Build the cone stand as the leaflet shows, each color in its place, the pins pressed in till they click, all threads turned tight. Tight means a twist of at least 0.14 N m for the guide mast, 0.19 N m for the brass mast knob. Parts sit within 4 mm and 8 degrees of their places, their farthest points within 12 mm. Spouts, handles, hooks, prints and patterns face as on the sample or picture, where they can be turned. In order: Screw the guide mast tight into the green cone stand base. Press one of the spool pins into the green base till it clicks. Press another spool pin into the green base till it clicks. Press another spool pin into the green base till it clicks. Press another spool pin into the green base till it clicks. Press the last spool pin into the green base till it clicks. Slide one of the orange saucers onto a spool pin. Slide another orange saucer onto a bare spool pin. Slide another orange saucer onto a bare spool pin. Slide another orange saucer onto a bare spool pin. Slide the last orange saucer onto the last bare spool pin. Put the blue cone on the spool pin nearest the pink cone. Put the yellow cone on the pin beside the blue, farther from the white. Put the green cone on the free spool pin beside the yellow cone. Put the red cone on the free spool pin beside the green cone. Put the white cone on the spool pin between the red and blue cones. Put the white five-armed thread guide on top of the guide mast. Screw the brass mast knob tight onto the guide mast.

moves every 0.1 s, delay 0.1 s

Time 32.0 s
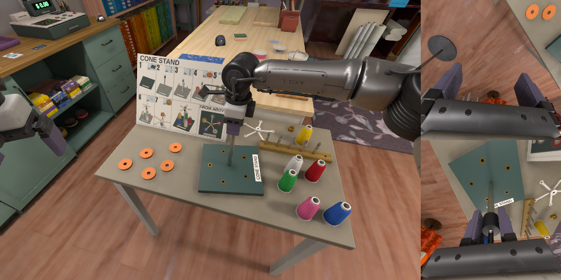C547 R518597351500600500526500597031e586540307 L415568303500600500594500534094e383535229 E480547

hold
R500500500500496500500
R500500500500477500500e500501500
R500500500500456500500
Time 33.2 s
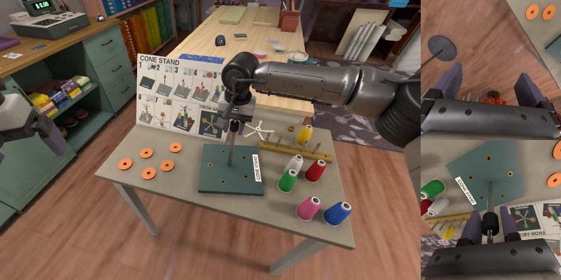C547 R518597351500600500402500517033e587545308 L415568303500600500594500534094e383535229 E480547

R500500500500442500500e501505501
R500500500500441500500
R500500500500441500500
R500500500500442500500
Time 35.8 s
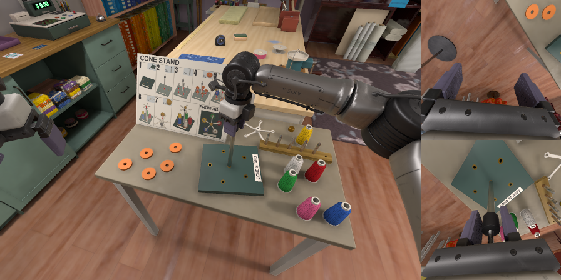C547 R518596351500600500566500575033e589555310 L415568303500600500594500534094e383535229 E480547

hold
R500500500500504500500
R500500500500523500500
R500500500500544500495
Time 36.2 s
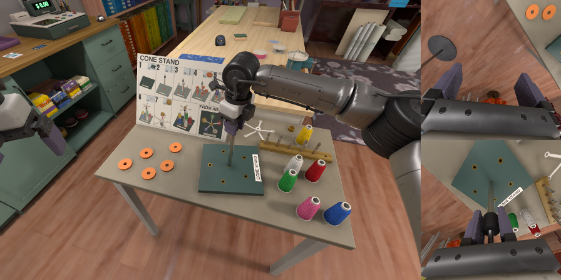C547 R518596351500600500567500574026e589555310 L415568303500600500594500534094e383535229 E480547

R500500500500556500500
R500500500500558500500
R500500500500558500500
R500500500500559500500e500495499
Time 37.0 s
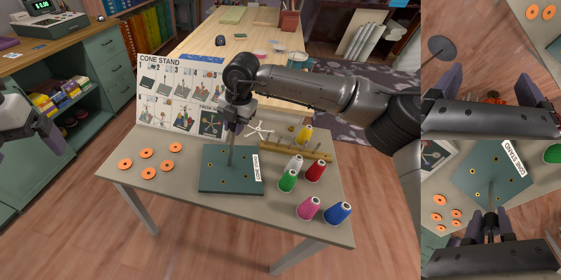C547 R518596351500600500576500435026e589553310 L415568303500600500594500534094e383535229 E480547

R499500500500558500500
R499500500500558500500
R499500500500559500500e499495499
R499500500500559500500
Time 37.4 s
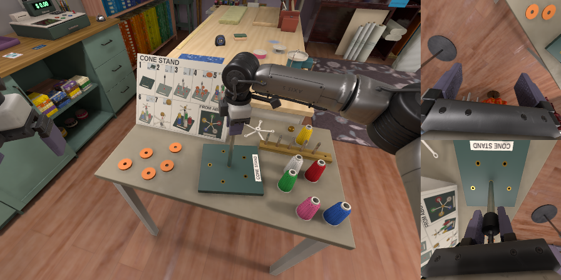C547 R518597351500600500503500400026e588551309 L415568303500600500594500534094e383535229 E480547

R499500500500558500500e499492498
R499500500500558500500
R499500500500558501500
R499500501500558501500
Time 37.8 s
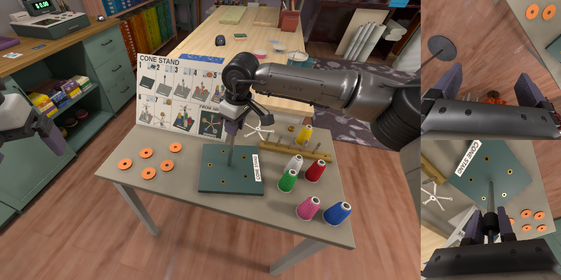C547 R518597351500600500428500431026e588548309 L415568303500600500594500534094e383535229 E480547

R499500501500558500500e497493499
R499500501500559501500
R499500501500559501500
R499500501500558500500
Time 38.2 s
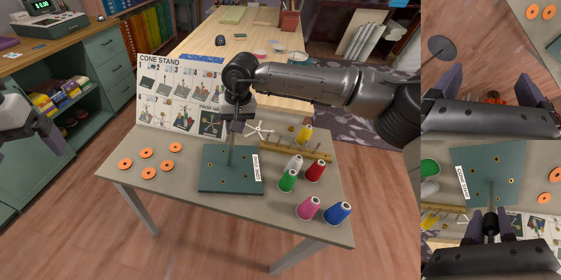C547 R518597351500600500400500507026e587546308 L415568303500600500594500534094e383535229 E480547

R500500501500558500500e498491498
R500500501500558500500
R500500501500559500500
R500500501500559500500
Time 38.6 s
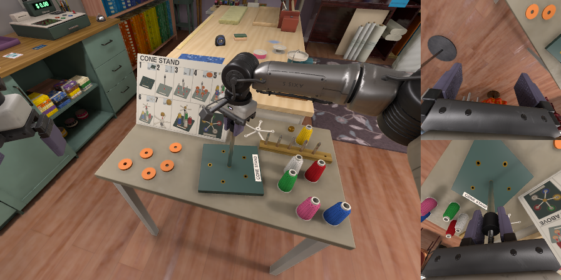C547 R518597351500600500438500578026e587543308 L415568303500600500594500534094e383535229 E480547

R500500501500558500500
R500500500500554500500
R500500500500535500500e497492498
R500500500500514500500
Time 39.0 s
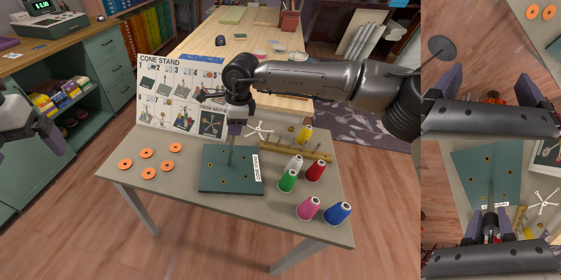C547 R518597351500600500514500599026e586541307 L415568303500600500594500534094e383535229 E480547

hold
hold
R500500500500500500510
R500500500500500500508
hold
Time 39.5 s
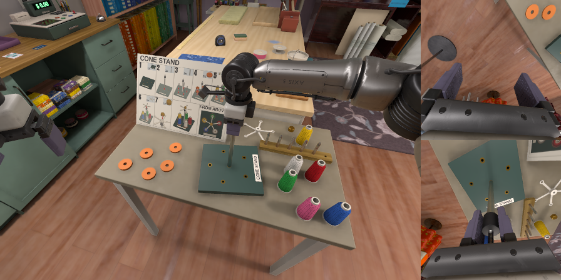C547 R518597351500600500526500596026e586539307 L415568303500600500594500534094e383535229 E480547

hold
R500500500500496500500
R500500500500477500500
R500500500500456500500
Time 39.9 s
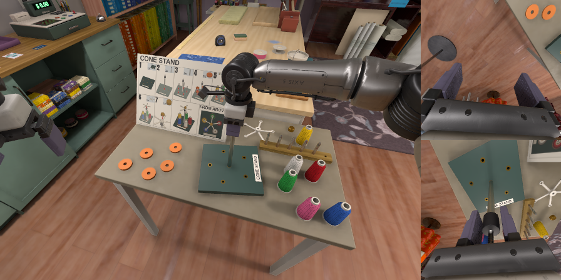C547 R518597351500600500521500598034e586539307 L415568303500600500594500534094e383535229 E480547

R500501500500445500500
R500500500500442500500
R500500500500442500500
R500500500500442500500
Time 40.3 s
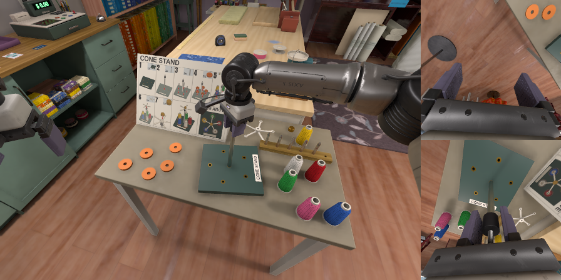C547 R518597351500600500447500585034e587543308 L415568303500600500594500534094e383535229 E480547

R500500501500442500500e502504500
R500500500500441500500
R500500500500441501500
R500501500500442501500
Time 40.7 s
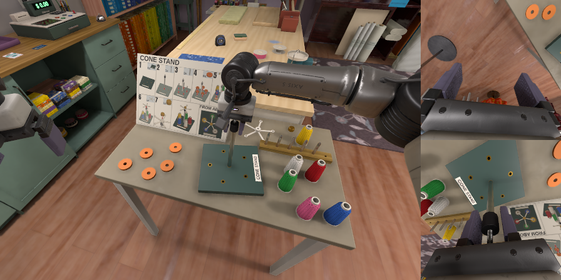C547 R518597351500600500401500517034e587545308 L415568303500600500594500534094e383535229 E480547

R500500500500442500500
R500500500501442500500
R500500500500442500500e501502500
R500500500500442500500
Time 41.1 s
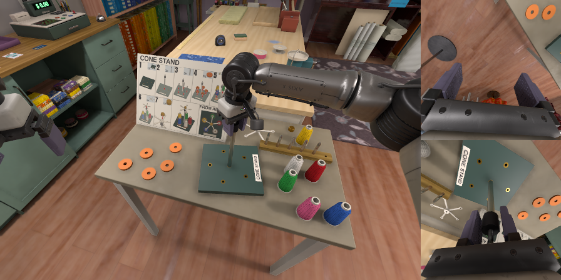C547 R518597351500600500421500439034e588549309 L415568303500600500594500534094e383535229 E480547

R499499500500441500500
R500501500500442500500
R500500500500442500500
R500500500500442500500
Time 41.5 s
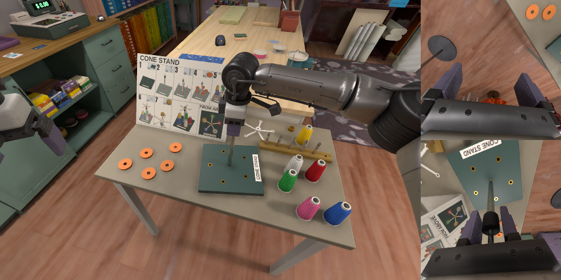C547 R518597351500600500492500400034e588551309 L415568303500600500594500534094e383535229 E480547

R500500500500442500500e501503500
R501500500500442500500
R500500500500442500500
R500500500500441500500
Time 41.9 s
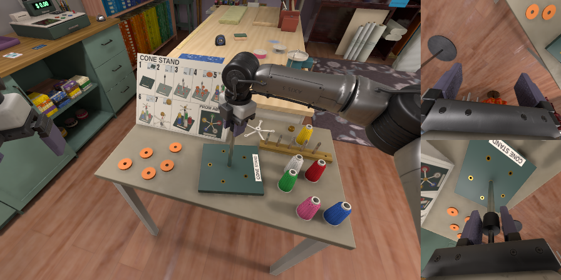C547 R518596351500600500568500427034e588552310 L415567303500600500594500534094e383535229 E480547

R500501500500441500500e500503501
R500500500500442500500
R500500500500442500500
R500500500500442500500
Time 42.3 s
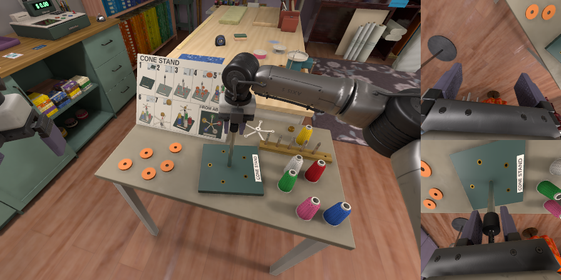C547 R518597351500600500600500501034e588554310 L415568303500600500594500534094e383535229 E480547

R500500500500442500500
R500500500500446500500e500501500
R500500500500465500500
R500500500500486500500
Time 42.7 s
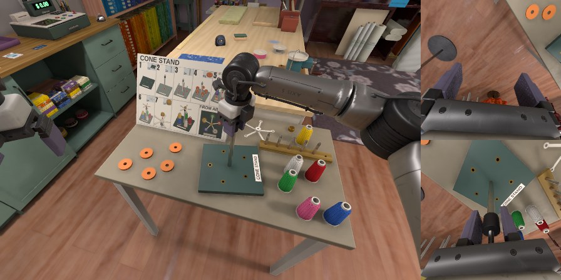C547 R518597351500600500570500571034e589556310 L415568303500600500594500534094e383535229 E480547

hold
R500500500500500500488
hold
hold
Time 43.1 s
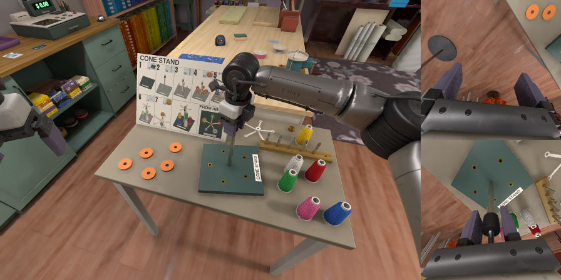C547 R518597351500600500566500575033e589556310 L415568303500600500594500534094e383535229 E480547

hold
hold
hold
R500500500500504500495
R500500500500523500500
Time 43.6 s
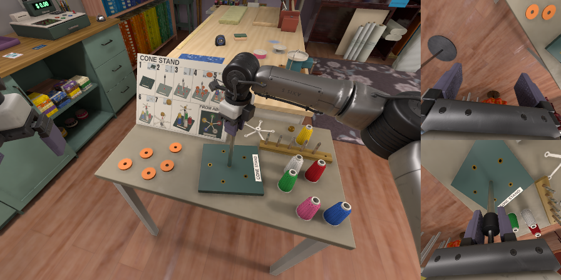C547 R518597351500600500567500575026e589556310 L415568303500600500594500534094e383535229 E480547

R500500500500544500500
R500500500500556500500
R500500500500558500500e498494500
R500500500500558500500
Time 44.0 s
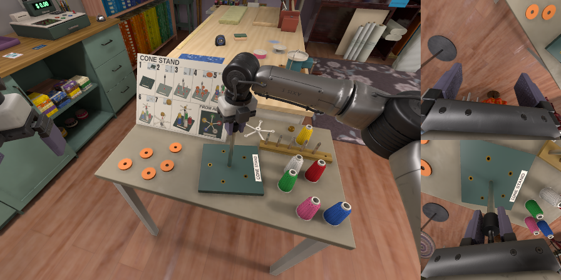C547 R518597351500600500598500522025e589556310 L415568303500600500594500534094e383535229 E480547

R500500500500558500500
R500500500500558500500
R500500500500558500500
R499500500500559500500e499494499
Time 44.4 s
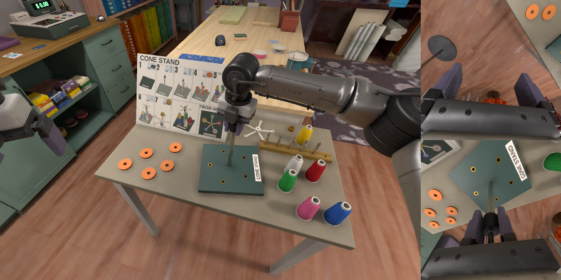C547 R518597351500600500582500443025e589554310 L415568303500600500594500534094e383535229 E480547

R499500500500559500500
R499500500500558500500
R499500500500558500500e499494499
R499500500500558500500
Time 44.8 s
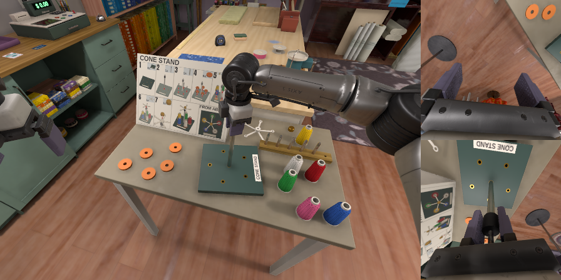C547 R518597351500600500513500401025e588552310 L415568303500600500594500534094e383535229 E480547

R499500500500558500500
R499500500500558500500
R499500501500559500500e499493498
R499500501500559500500
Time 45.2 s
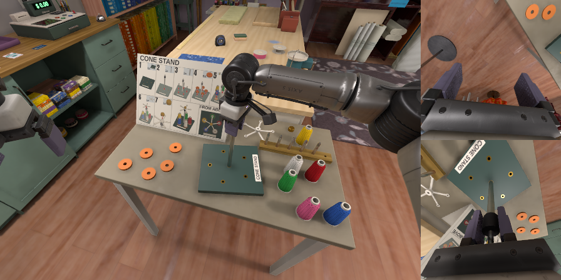C547 R518597351500600500435500424025e588550309 L415568303500600500594500534094e383535229 E480547

R499500501500558500500
R499500501500558500500
R499500501500558500500e499493498
R499500501500559500500
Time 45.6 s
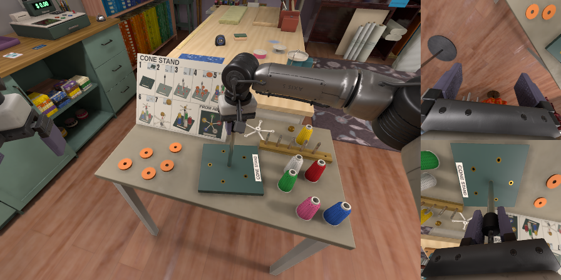C547 R518597351500600500400500497025e588548309 L415568303500600500594500534094e383535229 E480547

R500500501500559500500
R500500501500558500500
R500500501500558500500e498491498
R500500501500558500500
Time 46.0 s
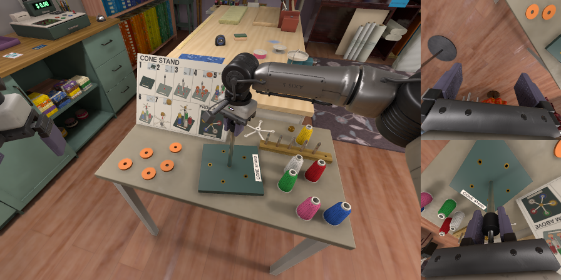C547 R518597351500600500430500572025e587545308 L415568303500600500594500534094e383535229 E480547

R500500501500559500500
R500500501500559500500
R500500500500554500500
R500500500500535500500
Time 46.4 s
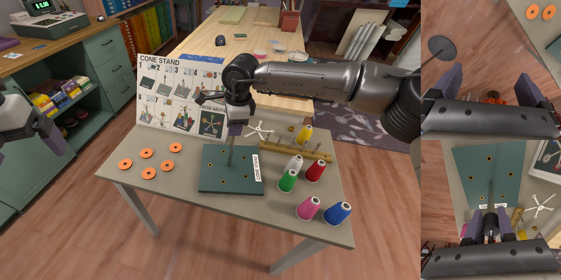C547 R518597351500600500506500600025e586542307 L415568303500600500594500534094e383535230 E480547

R500500500500514500500
hold
hold
R500500500500500500510
R500500500500500500508
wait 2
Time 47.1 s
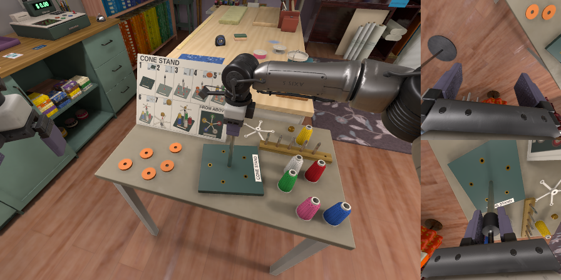C547 R518597351500600500527500596025e586541307 L415568303500600500594500534094e383535229 E480547

hold
hold
R500500500500496500500
R500500500500477500500e500501500
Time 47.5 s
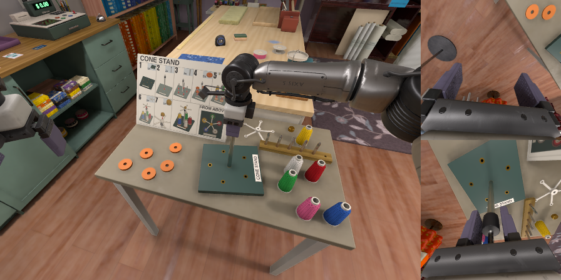C547 R518597351500600500527500596033e586541307 L415568303500600500594500534094e383535229 E480547

R500500500500456500500
R500500500500444500500
R500500501500442500500
R500500500500442500500
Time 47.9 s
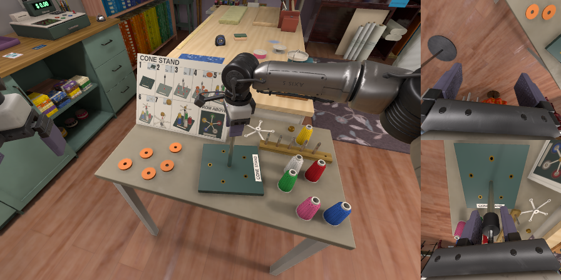C547 R518597351500600500476500597033e586542307 L415568303500600500594500534094e383535229 E480547

R500500500500442500500e502505501
R500501500500441500500
R500500500500441500500
R500500500500442500500
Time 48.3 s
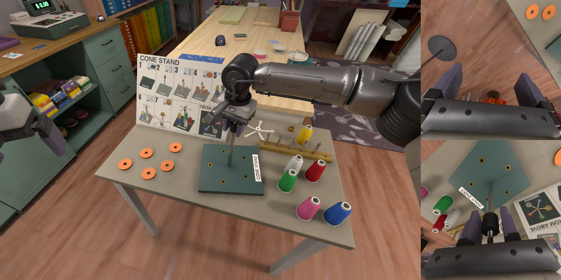C547 R518597351500600500412500547033e587545308 L415568303500600500594500534094e383535229 E480547

R500500500500442501500
R500500500500442500500e502504500
R500500500500442500500
R500500500500442500500
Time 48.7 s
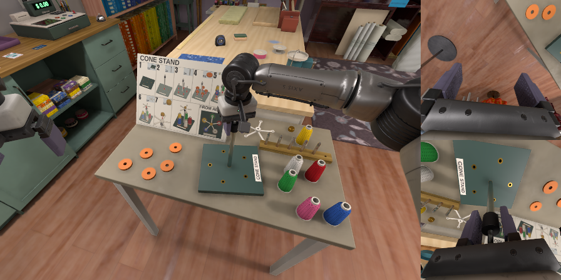C547 R518597351500600500406500466033e588548309 L415568303500600500594500534094e383535229 E480547

R500500500500441500500
R500500500500441500500e500504501
R500500500500442500500
R500500500500442500500
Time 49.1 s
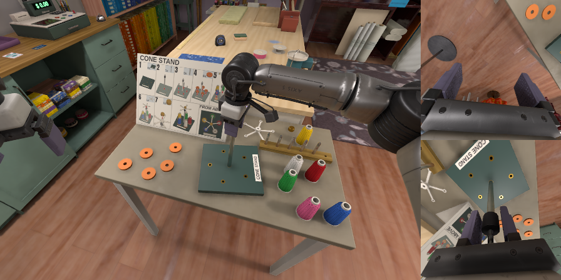C547 R518597351500600500462500407033e588550309 L415568303500600500594500534094e383535229 E480547

R500500500500442500500
R500500500500442500500e500503501
R500500500500442500500
R500500500500441500500
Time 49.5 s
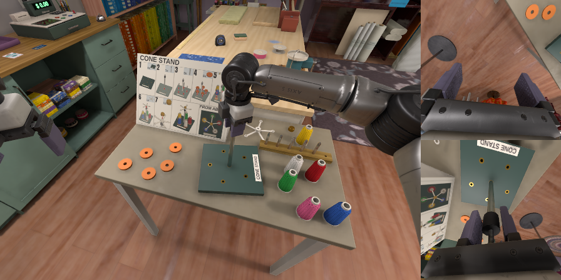C547 R518597351500600500542500409033e588552310 L415568303500600500594500534094e383535229 E480547

R500501500500441500500
R500500500500442500500
R500500500500442500500e501503500
R500500500500442500500
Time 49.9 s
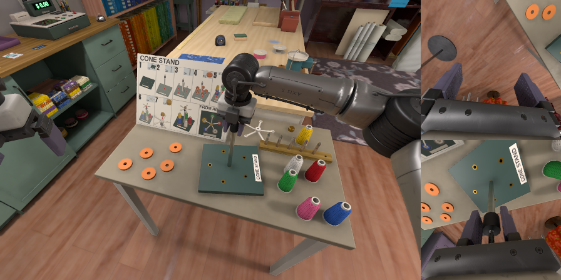C547 R518597351500600500596500471033e589555310 L415568303500600500594500534094e383535229 E480547

R500500500500441500500
R500500500500441500500
R500500500500446500500e500500500
R500500500500465500500
